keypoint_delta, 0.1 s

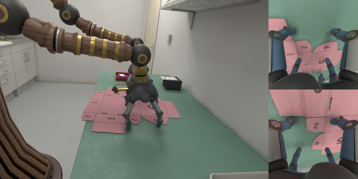R 73 367 639, 15 98 16, 68 -22 70, 155, tips 0 -88 179, 87 0 179, 0 87 179, -87 0 179. L 69 367 965, 16 98 -15, 70 0 71, 155, tips 0 88 179, 88 0 179, 0 -87 179, -88 0 179. Base. Camera 1266, 3 36 93, 100 -9 0

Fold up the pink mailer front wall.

R499504499498500497503498504t500500500i500500500m500500500r500500500 L499503500504500504498501497t500500500i500500500m500500500r500500500 B500500500
